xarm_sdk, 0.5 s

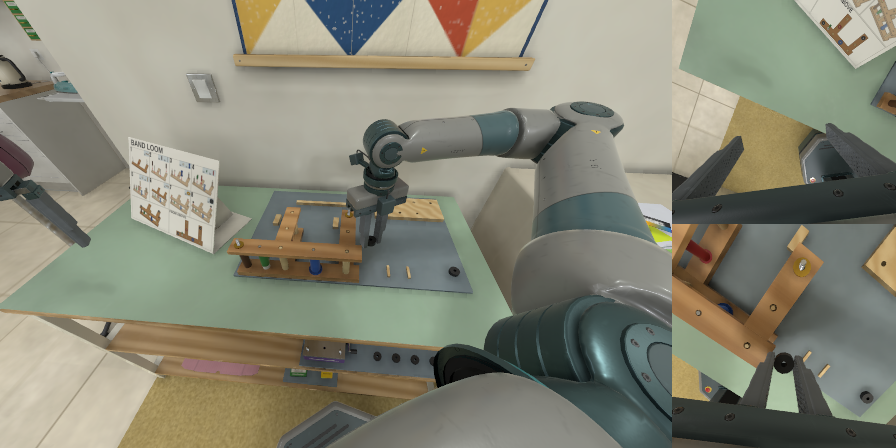R 435 -307 147, 0 0 -100, -8 -100 0, 29. L 632 336 252, 0 0 -100, 0 -100 0, 128. Base. Head -28 43. Camera 126 -39 582, 64 -34 -69, -47 -88 0
right.set_servo_cartesian([435.5, -307.0, 147.2, 179.7, 0.1, -4.6])
right.set_gripper_position(192)
left.set_servo_cartesian([631.7, 335.6, 251.7, -180.0, 0.1, 0.1])
left.set_gripper_position(850)
base.move(0.0, 0.0, 0.0)
head.move(-28.0, 43.3)

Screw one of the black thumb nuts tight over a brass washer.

right.set_servo_cartesian([507.9, -175.9, 167.5, 180.2, 0.0, 16.7])
right.set_gripper_position(0)
left.set_servo_cartesian([631.8, 335.8, 251.6, -180.0, 0.1, 0.1])
base.move(-0.1, 0.0, 0.0)
